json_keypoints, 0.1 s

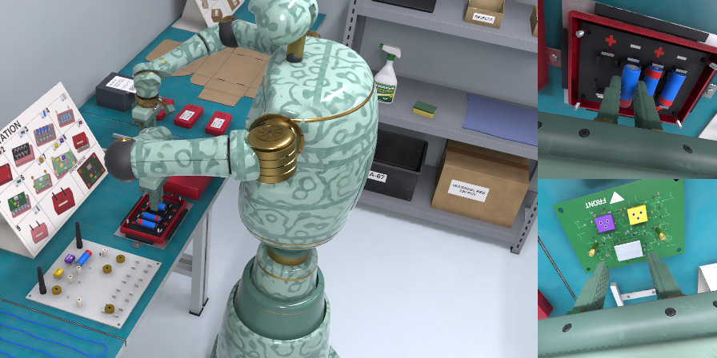R 500 -259 64, 1 0 -100, 13 99 0, 48. L 381 16 43, 0 0 -100, 12 99 0, 17. Base. Camera -62 1337 1226, 8 -79 -61, -98 -18 10
{"right": {"points": [498.5, -259.4, 184.4, 495.3, -293.2, 64.4, 503.9, -225.7, 64.4]}, "left": {"points": [381.5, 15.7, 163.0, 383.3, 34.0, 43.0, 378.9, -2.7, 43.0]}, "base": [0.0, 0.0, 0.000]}

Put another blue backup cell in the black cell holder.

{"left": {"points": [381.2, 16.0, 157.9, 382.6, 30.3, 37.9, 379.2, 1.6, 37.9]}, "base": [0.1, -0.2, 0.000]}
